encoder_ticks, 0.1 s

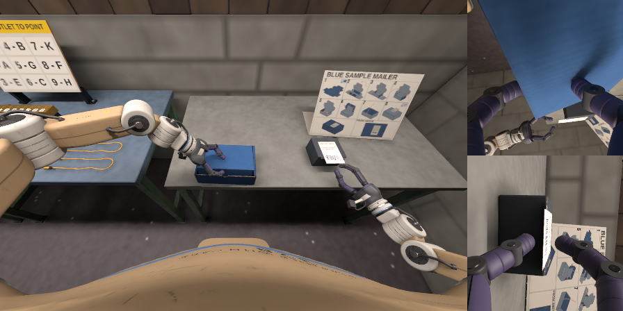R joints -4 63 -59 83 49 21 67, 398 -419 881, 93 34 -13, 13 0 99, 19, tips 0 -18 146, 0 17 147. L joints 74 29 -90 94 -48 1 -35, 403 43 913, 4 -61 -79, 100 -4 8, 47, tips 0 34 146, 0 -29 146. Torso joints 551. Base. Head 0 54. Camera 90 -2 1411, 58 0 -81, 0 -100 0
2000,2764,1375,2996,2608,2285,2810,19,0,-18,146,0,17,147,2886,2382,1027,3113,1503,2062,1651,47,0,34,146,0,-29,146,551,0,0,2048,2047,2666

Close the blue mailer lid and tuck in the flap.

2000,2764,1375,2996,2607,2285,2810,19,0,-19,146,0,18,146,2877,2366,1022,3068,1488,2109,1653,35,0,27,145,0,-23,145,551,0,0,2048,2047,2666
